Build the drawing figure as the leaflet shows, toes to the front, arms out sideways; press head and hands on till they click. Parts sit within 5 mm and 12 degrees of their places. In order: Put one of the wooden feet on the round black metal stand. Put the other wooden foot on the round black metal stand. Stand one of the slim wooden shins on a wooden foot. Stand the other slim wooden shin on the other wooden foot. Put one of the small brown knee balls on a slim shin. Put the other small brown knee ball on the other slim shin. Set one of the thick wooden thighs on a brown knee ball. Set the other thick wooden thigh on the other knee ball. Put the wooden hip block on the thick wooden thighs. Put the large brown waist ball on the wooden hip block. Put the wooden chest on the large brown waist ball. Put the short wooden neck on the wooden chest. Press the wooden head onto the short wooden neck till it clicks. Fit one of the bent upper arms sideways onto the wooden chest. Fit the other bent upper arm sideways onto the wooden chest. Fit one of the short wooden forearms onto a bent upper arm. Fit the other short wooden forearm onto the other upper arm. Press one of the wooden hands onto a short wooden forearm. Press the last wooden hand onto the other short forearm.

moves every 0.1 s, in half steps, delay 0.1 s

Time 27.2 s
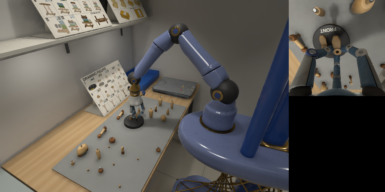C530 R485662466500600500544500410016t500483646i516509646m488507645e540539460

R500508500
R500508500
R500508500
R500510500
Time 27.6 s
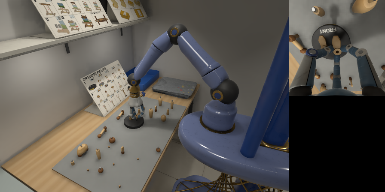C530 R485663466500600501545501411016t500483646i516509646m488507645e539540460

R500510500
R500510500
R500510500
R500512500
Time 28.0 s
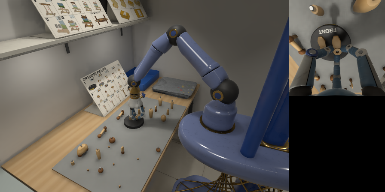C530 R485666466500600501545501411016t500483646i516509646m488507645e538541461

R500512500
R500510500
R500510500
R500510500
